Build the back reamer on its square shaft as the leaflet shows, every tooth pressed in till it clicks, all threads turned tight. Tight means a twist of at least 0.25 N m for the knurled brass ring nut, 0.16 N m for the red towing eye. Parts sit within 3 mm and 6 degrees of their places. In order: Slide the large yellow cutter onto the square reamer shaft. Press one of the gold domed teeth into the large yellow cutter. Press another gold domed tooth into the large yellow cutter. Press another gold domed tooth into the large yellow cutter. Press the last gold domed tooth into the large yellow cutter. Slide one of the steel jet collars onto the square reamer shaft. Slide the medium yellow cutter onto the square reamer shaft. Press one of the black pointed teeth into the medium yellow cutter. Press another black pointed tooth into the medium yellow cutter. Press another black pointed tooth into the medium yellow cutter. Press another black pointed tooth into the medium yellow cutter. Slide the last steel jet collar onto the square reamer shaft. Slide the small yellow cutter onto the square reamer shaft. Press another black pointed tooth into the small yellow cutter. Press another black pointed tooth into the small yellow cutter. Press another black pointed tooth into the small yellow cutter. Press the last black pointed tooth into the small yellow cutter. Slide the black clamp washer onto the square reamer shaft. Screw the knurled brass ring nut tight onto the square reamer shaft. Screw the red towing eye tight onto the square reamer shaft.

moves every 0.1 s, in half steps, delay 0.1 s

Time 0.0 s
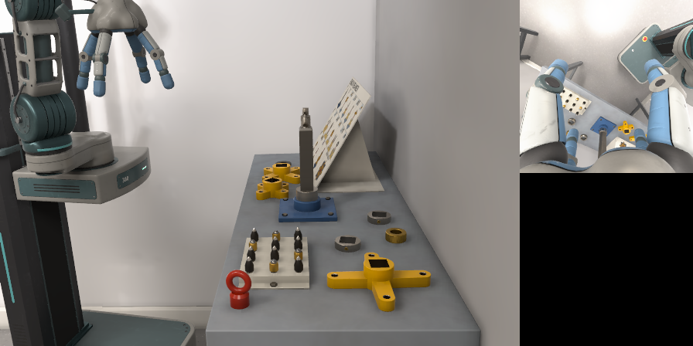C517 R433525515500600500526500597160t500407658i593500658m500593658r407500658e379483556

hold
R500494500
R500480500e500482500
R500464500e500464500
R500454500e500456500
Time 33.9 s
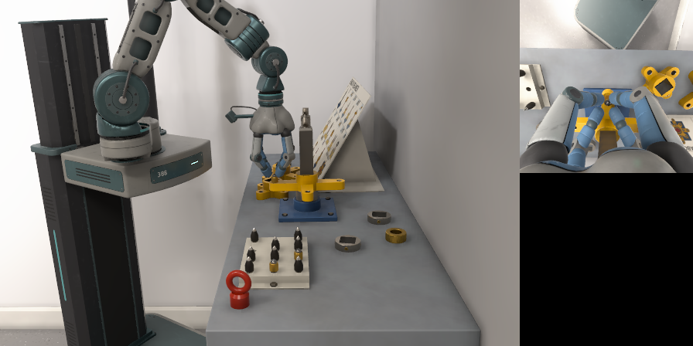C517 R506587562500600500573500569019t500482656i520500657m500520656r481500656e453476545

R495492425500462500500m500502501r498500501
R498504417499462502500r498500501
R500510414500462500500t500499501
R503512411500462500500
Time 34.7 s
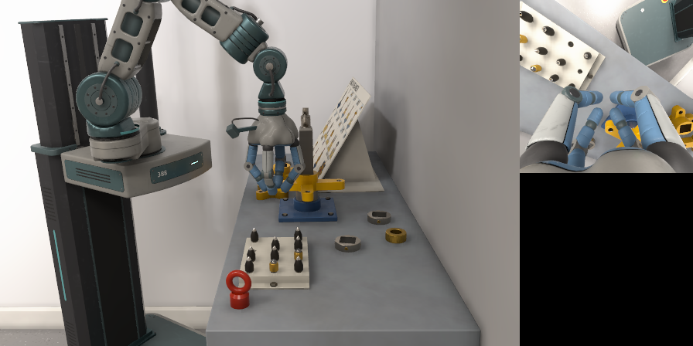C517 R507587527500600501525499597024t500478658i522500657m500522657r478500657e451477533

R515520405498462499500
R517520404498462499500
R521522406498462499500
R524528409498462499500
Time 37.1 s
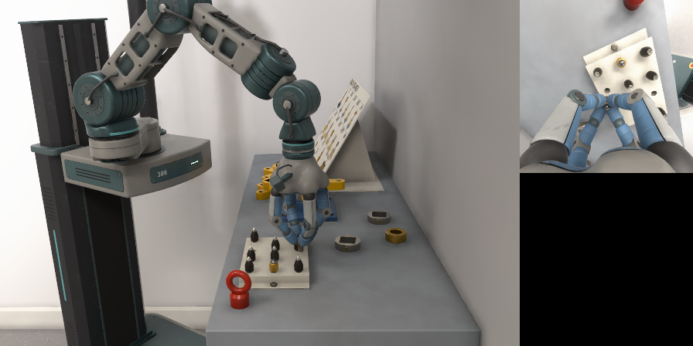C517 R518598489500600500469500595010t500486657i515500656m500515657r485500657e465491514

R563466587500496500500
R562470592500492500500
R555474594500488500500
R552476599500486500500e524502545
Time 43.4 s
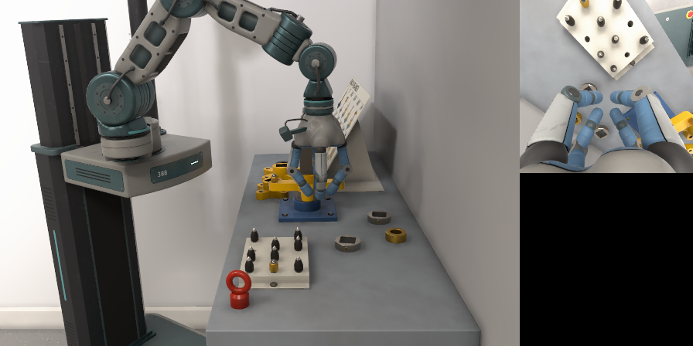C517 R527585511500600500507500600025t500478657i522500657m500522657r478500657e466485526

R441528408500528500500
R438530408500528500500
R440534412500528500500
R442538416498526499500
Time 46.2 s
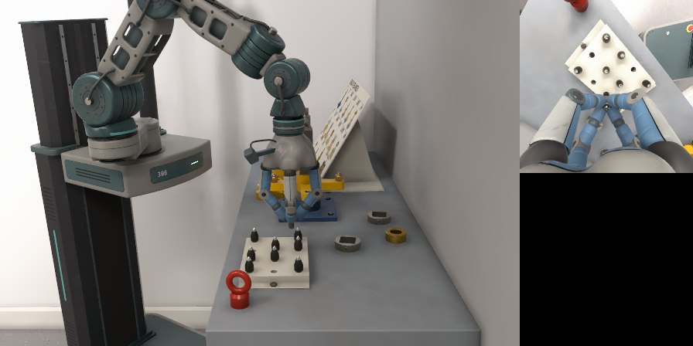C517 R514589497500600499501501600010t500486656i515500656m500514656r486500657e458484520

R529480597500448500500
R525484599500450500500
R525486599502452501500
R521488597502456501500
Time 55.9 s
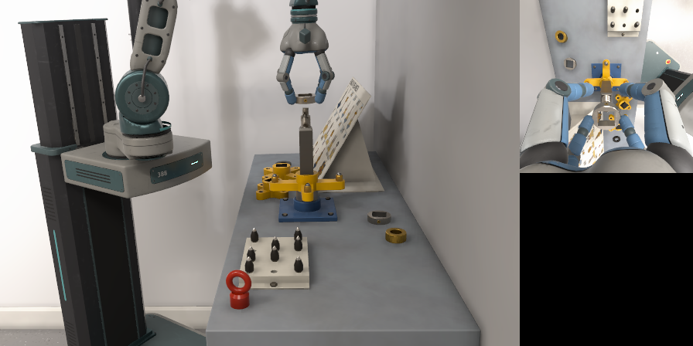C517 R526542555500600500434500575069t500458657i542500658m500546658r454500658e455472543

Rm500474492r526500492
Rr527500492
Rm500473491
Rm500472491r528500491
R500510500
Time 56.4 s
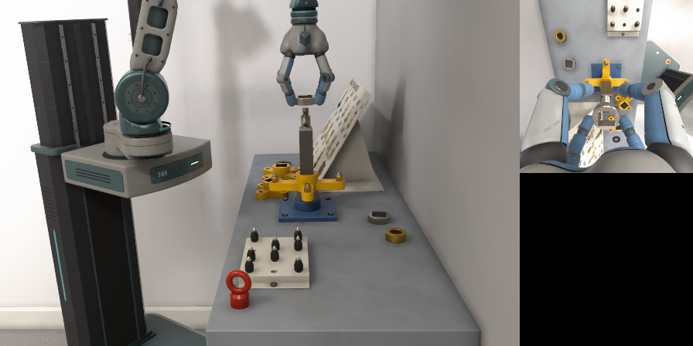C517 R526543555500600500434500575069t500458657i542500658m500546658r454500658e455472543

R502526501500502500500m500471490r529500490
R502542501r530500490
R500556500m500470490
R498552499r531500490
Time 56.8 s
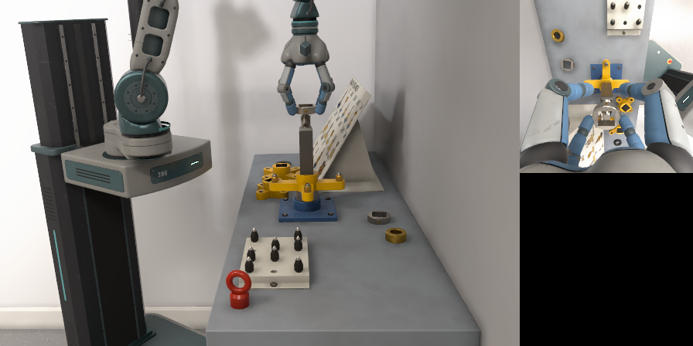C517 R526549555500600500435500576069t500458657i542500658m500546658r454500658e456472543

R500538500m500469489r532500489
R500526500m500468489
R500520500r533500489
R498522499m500467488
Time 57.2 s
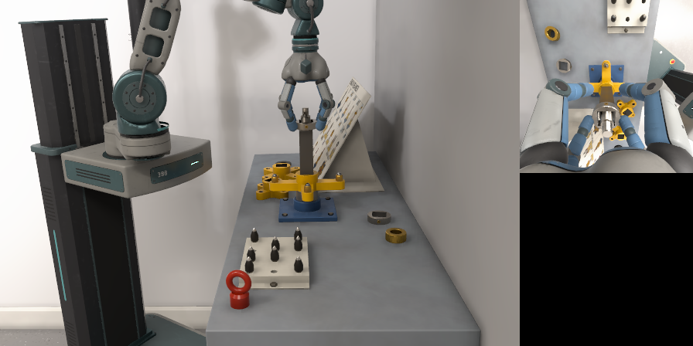C517 R526558555500600500435500576069t500458657i542500658m500546658r454500658e458473543

R500528500r534500488
R501536498508500499500m500466488
R501540496524500498500r535500487
R500540493535500496500m500465487
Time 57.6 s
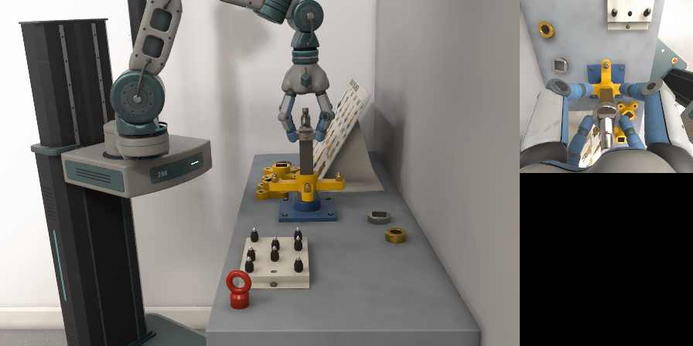C517 R526565555500600504435497576069t500458657i542500658m500546658r454500658e459474543

R501542496540500496500m500464487r536500487e511522454
R501546496537502497500e518528454
R501550496531502498500m500463486r537500486
R500556497521500498500
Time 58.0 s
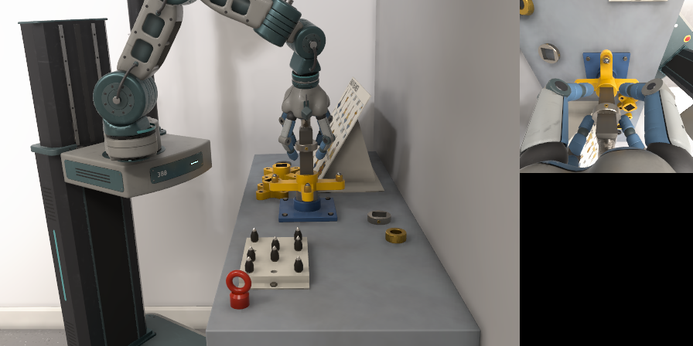C517 R526573555502595530435479573069t500458657i542500658m500546658r454500658e462478534

R501562498m500462486r538500486
R500554497m500462485r538500485
R500540497m500461485r539500485
R500526497500502500500
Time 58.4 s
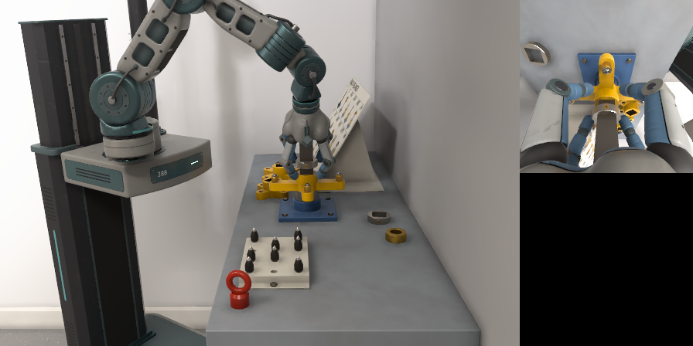C517 R526585555503593536434474571069t500458657i542500658m500546658r454500658e467483531

R501518498m500460484r540500484
R501512498
R501508498m500459484r541500484
Rm500459483
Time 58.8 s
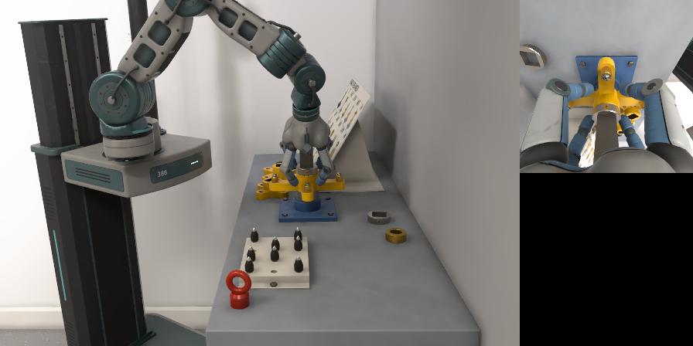C517 R526588555503593536434474571069t500458657i542500658m500546658r454500658e469484531

Rm500458483r542500483
Rt500498500i502500500m500459483r541500484
Rt500486500i514500500m500470488r530500489
R501502496t500480500i520500500m500478492r522500492
Rt500484500i517500500m500481493r519500493
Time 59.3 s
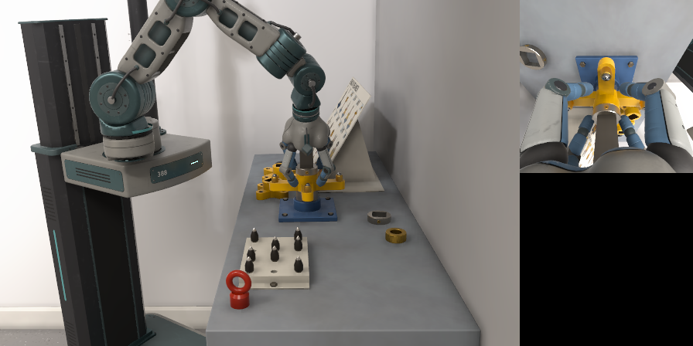C517 R526588555503593536434474571072t500454658i545500658m500546658r454500658e469484531

R501500496m500483494r516500494
Rm500486495r514500495
Rm500488496r511500496
R501498496m500491498r508500498
Rm500494499r506500499
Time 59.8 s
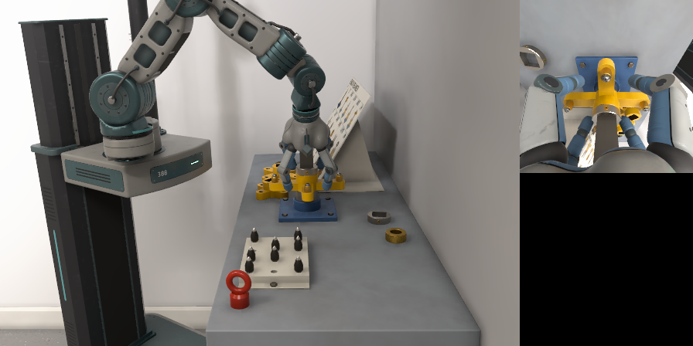C517 R526588555503593536434474571090t500438658i562500658m500547656r452500656e469484531

Rm500496499r503500499
Rm500499500r501500500
Rm500501500r498500500
Rm500504501r496500501
Rm500505501r494500501
Rm500507501r491500501
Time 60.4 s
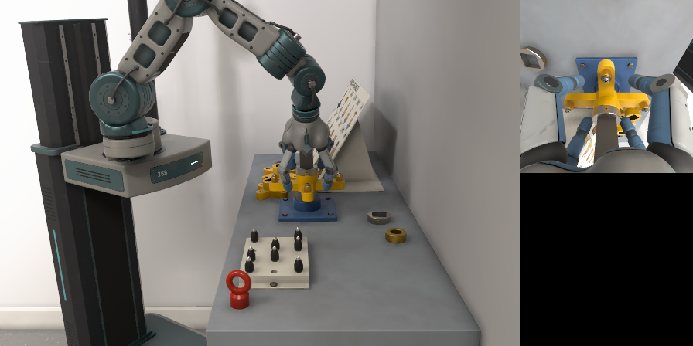C517 R526588555503593536435475571093t500438658i562500658m500550657r450500656e469484530

Rm500509501r491500501
Rm500508500r492500500
R500488497m500506500
R498472489t500503500i497500500m500496500r504500500
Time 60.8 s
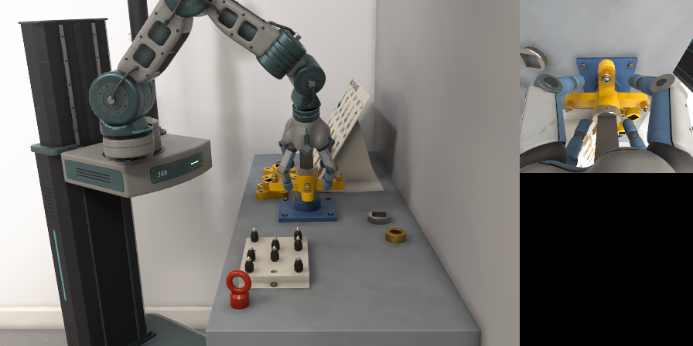C517 R526588555503593536435475571101t500438658i562500658m500559658r441500658e469484530

R496458478t500505500i495500500m500495500r505500500
R495448469498500499500
R489434460494508495500t500505500i495500500m500495500r505500500
R483420458490516490500t500505500i495500500r504500500
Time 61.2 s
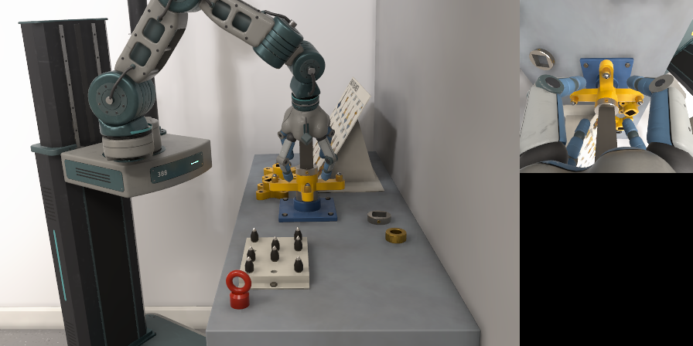C517 R526580550504593536435475571095t500442658i558500658m500556658r443500658e464481529

R477414466487524488500t500502500i497500500
R478416479487528488500t500514498i479500496m500479496r521500496
R476422500488528489500t500504499i495500499m500494499r505500499
R474428516491530489500t500499500i501500500m500503500r497500500
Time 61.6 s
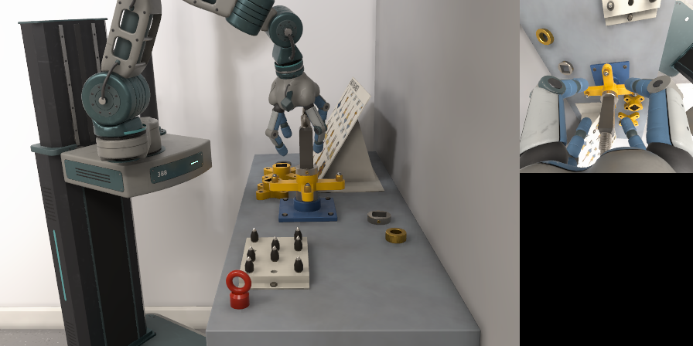C517 R522562543517595526446487583082t500449657i551500657m500550657r450500657e446473531

R474436536495532494500
R473442554501534498500
R475456576506534502500
R475468593508534506500
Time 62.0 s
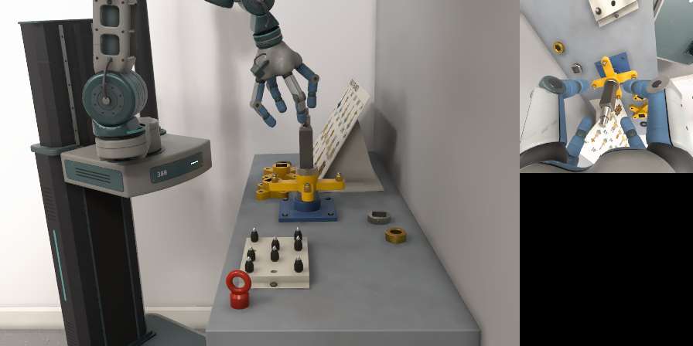C517 R517548550527595516467493594084t500448657i551500657m500551657r448500657e429469536

R479484604510532507500
R482500610510528507500
R485514610508524506500
R484524607506524505500
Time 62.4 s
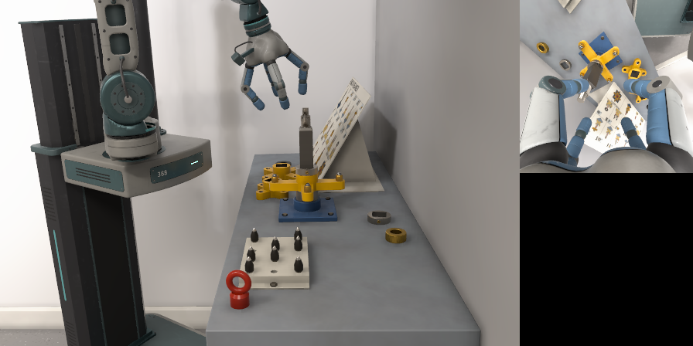C517 R512544571528595516491486599085t500448657i552500657m500552657r447500657e427469537

R488532605508522503500
R489538603506518502500
R490548599505516504500e550504546
R491554597505516504500
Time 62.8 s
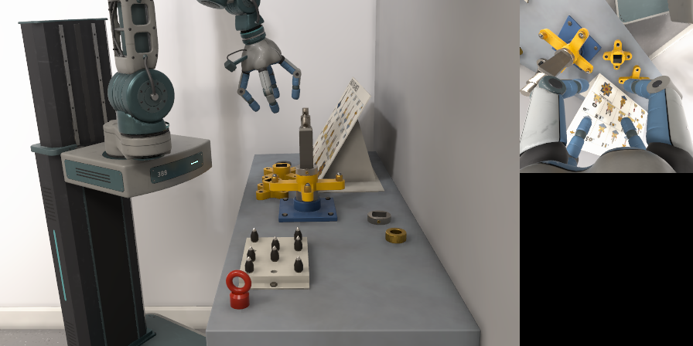C517 R509551594528595515507482598085t500448657i552500657m500552657r447500657e437469540

R490562592506514502500
R494568587506512502500
R495578578504510501500
R497584569504508501500
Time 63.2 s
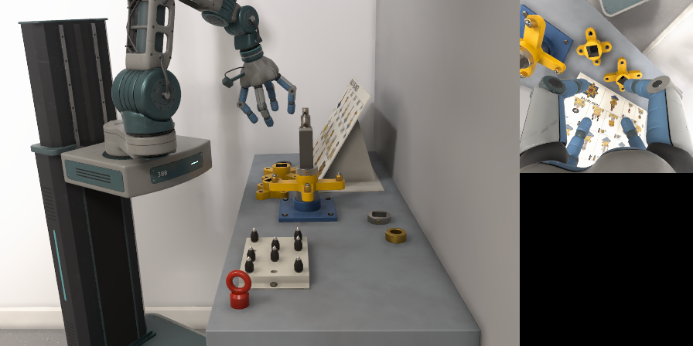C517 R508564614527595515519479596085t500448657i552500657m500552657r447500657e448471554

R498590558
R499594546503502500500
R499588529
R499574514
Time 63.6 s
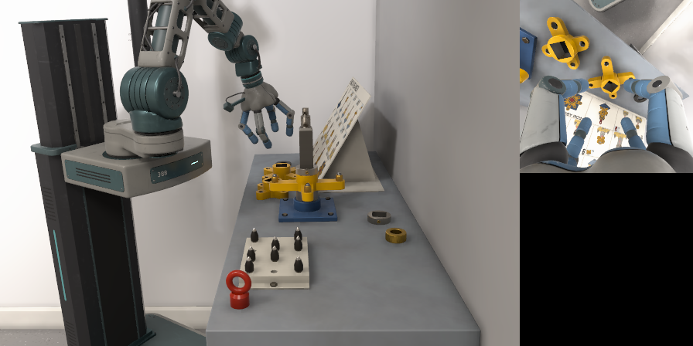C517 R507583627527595516523478595085t500448657i552500657m500552657r447500657e458476570

R499554504
R500536500
R500520500
hold
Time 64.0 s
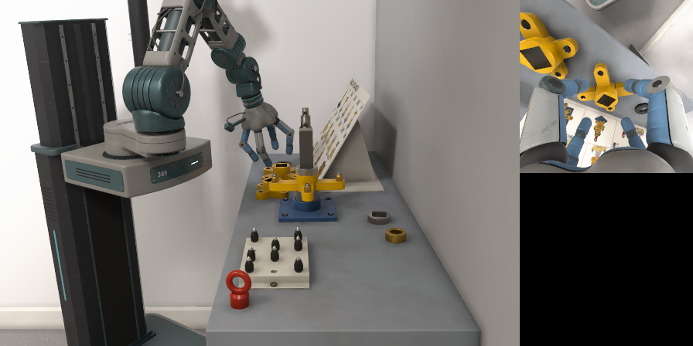C517 R507595629528595516523477595085t500448657i552500657m500552657r447500657e462481577

hold
hold
R501512498
R501528498
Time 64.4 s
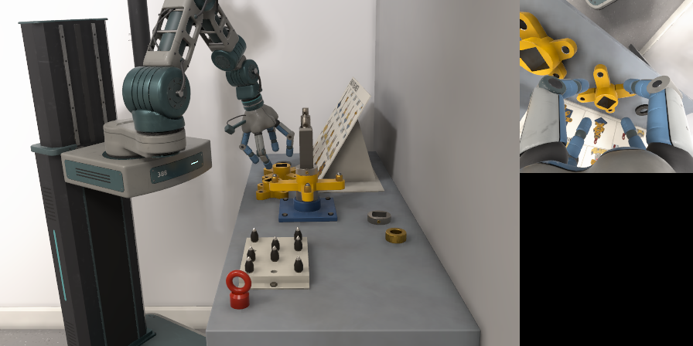C517 R507596629528595516523477595085t500448657i552500657m500552657r447500657e462482578

R500540500499500502500
R500542500
R500536500
R498524499t500505500i495500500m500495500r505500500
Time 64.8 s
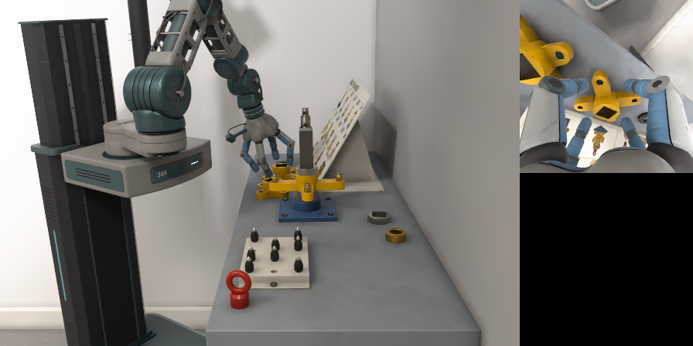C517 R507604629527595516523478595085t500448657i552500657m500552657r447500657e465485582

R498514499e499514504
R500508500t500505500m500495500
R501504498t500505500i495500500m500501500r499500500
Rt500499500i495500500r499500500
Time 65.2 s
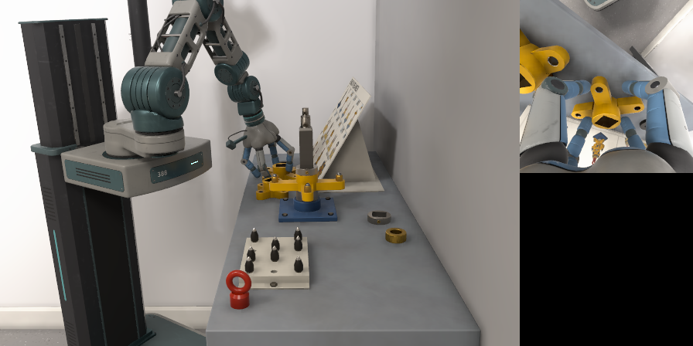C517 R507608629527595516523478595079t500452657i548500657m500550657r450500657e466488584

R500502500t500499500i495500500
Ri495500500
R500502500i495500500
Ri495500500
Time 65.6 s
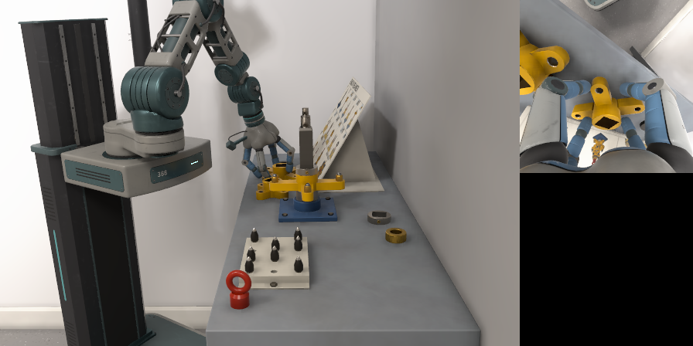C517 R507608629527595516523478595080t500452657i542500657m500551657r450500657e466488584

Ri495500500
Ri495500500
Ri496500500
Ri496500500
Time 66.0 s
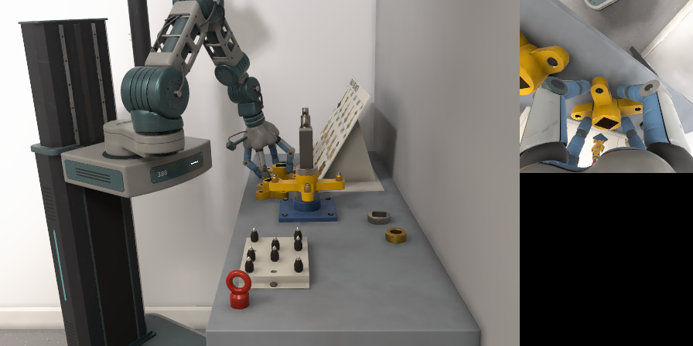C517 R507608629527595516523478595080t500452657i537500657m500551657r450500657e466488584

Ri496500500
Ri496500500
Ri496500500
Ri496500500
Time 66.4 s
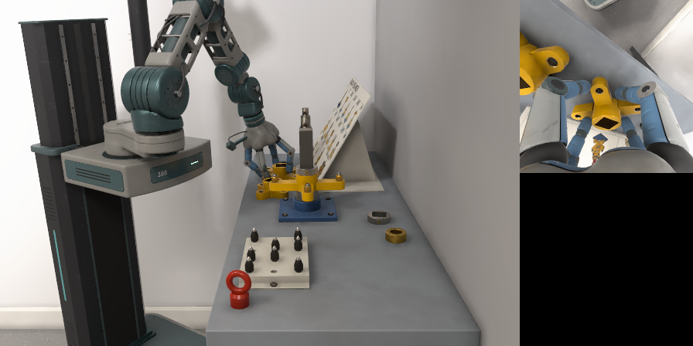C517 R507608629527595516523478595080t500452657i532500657m500551657r450500657e466488584

Ri496500500
Ri496500500
Ri496500500
Ri496500500
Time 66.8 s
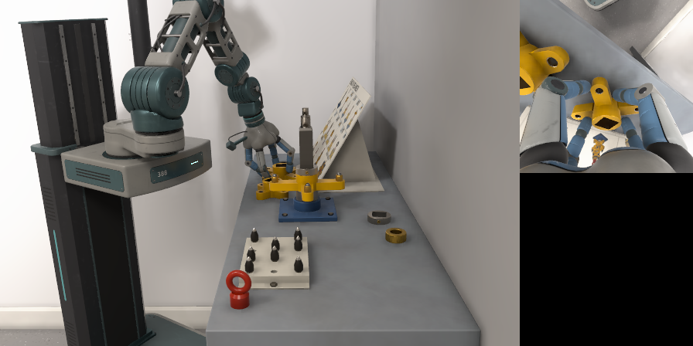C517 R507608629527595516523478595080t500452657i528500657m500551657r450500657e466488584

Ri496500500
Ri496500500
Ri496500500
Ri496500500
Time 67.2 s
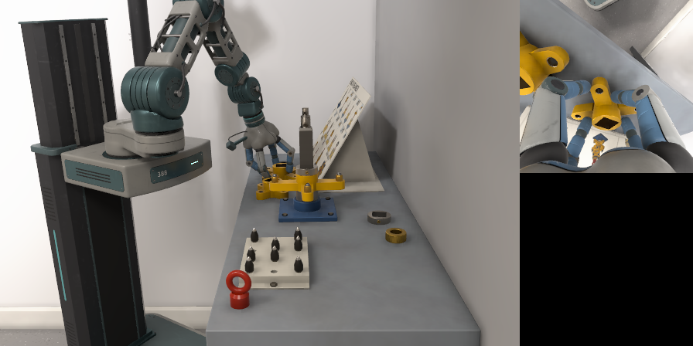C517 R507608629527595516523478595080t500452657i523500657m500551657r450500657e466488584

Rt500508498i490500495m500488498r512500498
Rt500524493i470500481m500464489r535500489
Rt500536485i456500463m500447474r553500474
Rt500538483i455500460m500444469r555500469
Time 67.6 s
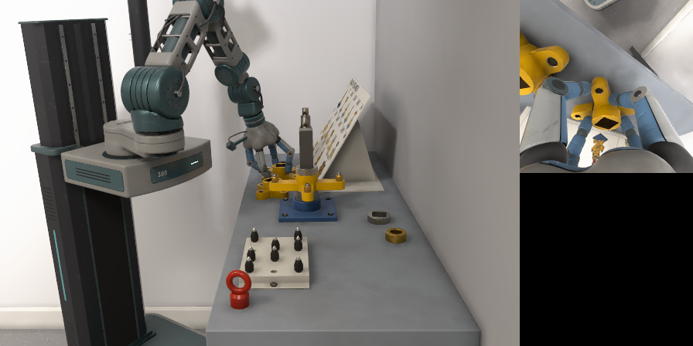C517 R507608629527595516523478595073t500455656i516500654m500547657r453500657e466488584

Ri459500464r555500469
hold
R498498499t500534485
R498488499
R500474500
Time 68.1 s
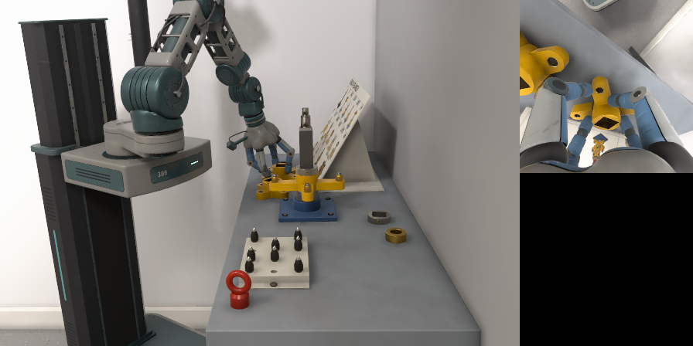C517 R507608629526595516523477595069t500458655i516500654m500546657r454500657e466488583

R502458497
R504444491
R508422471
R513408458
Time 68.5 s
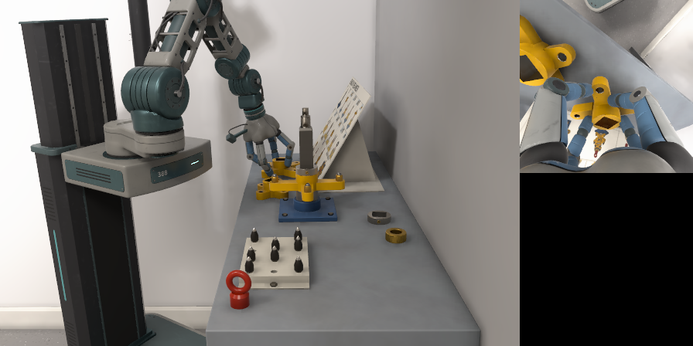C517 R507602628526595515523479595069t500458655i516500654m500546657r454500657e464484580

R516402447i459500465
R518402441
R518400437
R519402432
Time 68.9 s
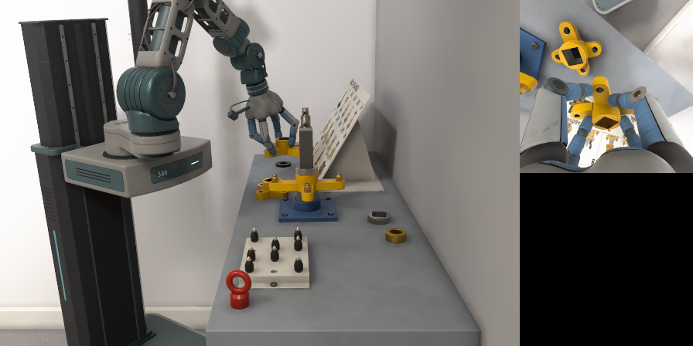C517 R510583617526595515523479595069t500458655i516500655m500546657r454500657e457475564

R518404431
R518406431
R518408427502500497500
R519410422
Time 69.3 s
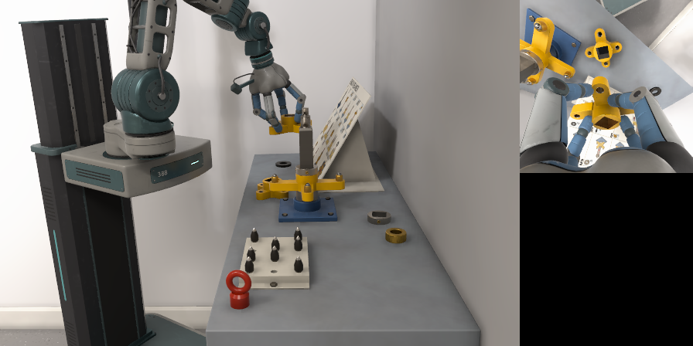C517 R514564603526595515523479595069t500458655i516500655m500546657r454500657e448470550

R517414418i459501466r554501469
R516418416502500497500
R514424412
R514430406
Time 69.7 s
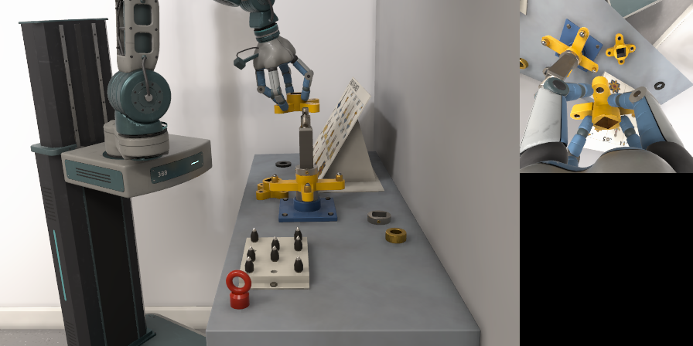C517 R517547585526595516523478595068t500459655i516500655m500546657r454500657e439469541

R510444404
R506460406t500533486i459501467m500445468r554501469
R503484424
R499504447
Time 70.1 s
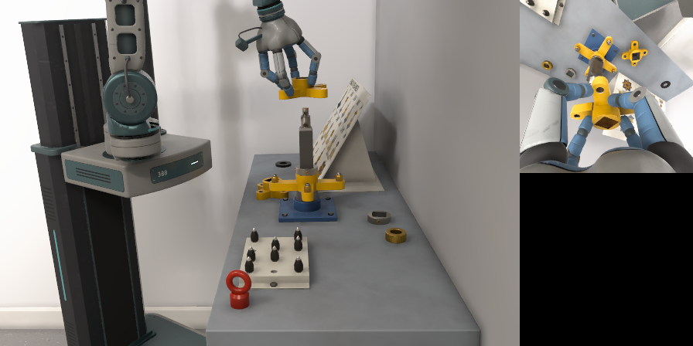C517 R520536565526595516522478595068t500459655i516500655m500546657r455500657e433469538

R499512474i459501467r554501469
R499512492i460501467r554501469
R498506499i460501467r554501469
Rt500532486i460501467r554502469
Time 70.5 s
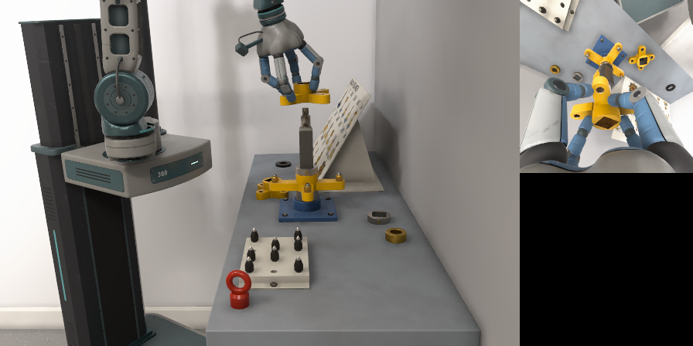C517 R520539558526595516523478595068t500459655i516500655m500546657r455500657e432469537

Ri460502468r554502469
Ri460502468r554502469
Ri460502468r554502469
R498492499502500497500i460502468r554502469
R500500500502498497500i460502468r554502469
R500514500504496498500i460502468r554502468
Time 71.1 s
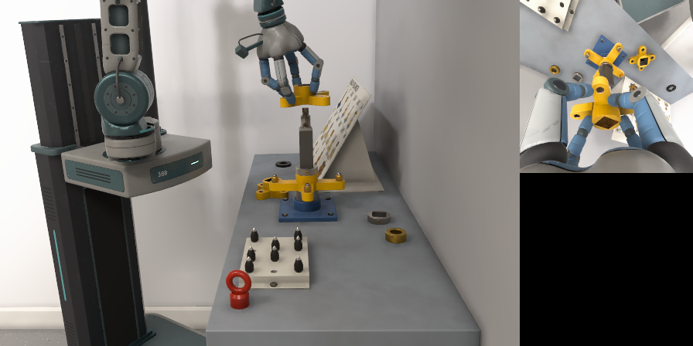C517 R520540558526595517522477595068t500459655i516500655m500546657r455500657e432469537

R502530501504496498500i460502468r554502468
R500546500i460502468m500445467r554502468
R500548500501498498500i460502468r554502468
R497538500i460502468r554502468
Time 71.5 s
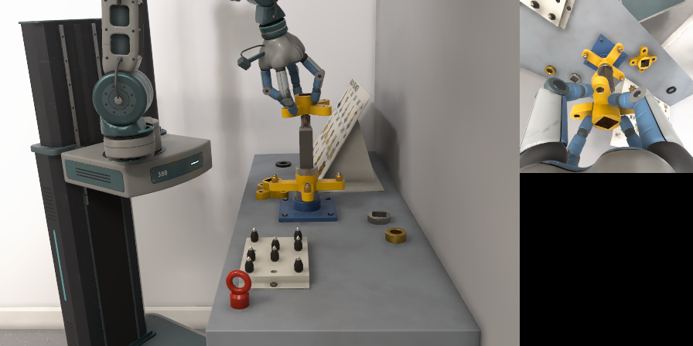C517 R520547558526595519520476595068t500459655i516500655m500546657r455500656e434469537

R497526500i460502469r554502469
R497516500i460502469r554502469
R498514499i460502469r554503468
R500520500i461503469r554503468
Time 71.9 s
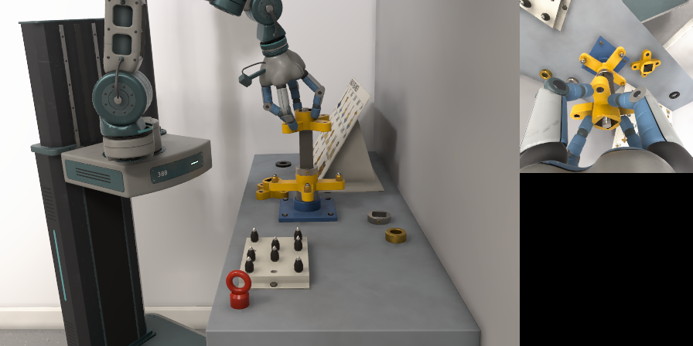C517 R520555558525595519520476595068t500459655i516500655m500546657r455500656e436470537

R500540500i461503469r554503468
R502562501i461503469r554503468
R502568501i461503470r554503469
R503566502i461503470r554503469e533516502
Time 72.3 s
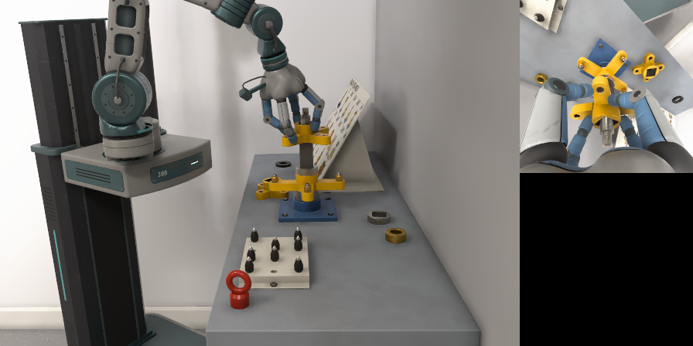C517 R520564558525595519520476595068t500459655i516500655m500546657r455500656e440470538

R503550502i461503470r554503469e524516500
R502532501t500531487i461503470r554503469
R502518501i461503470r554503468
R503510502i461503470r554503468
